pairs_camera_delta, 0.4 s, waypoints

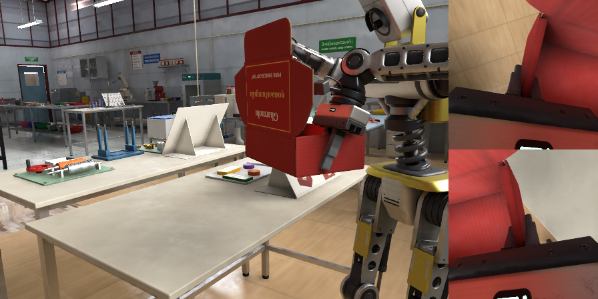R 119 -9 977, -35 94 3, -34 -16 93, 9. L 202 28 750, -35 94 2, -35 -15 92, 9. Base. Camera 432, -3 -98 -18

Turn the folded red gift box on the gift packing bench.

R: position x=+1 y=-1 z=+0 rotation rx=+0.0 ry=+0.2 rz=+0.6 grip=-5 | L: position x=+1 y=-1 z=+0 rotation rx=+0.1 ry=-0.4 rz=-0.4 grip=-5 | base forward=+4 left=+0 turn_left=-0.7
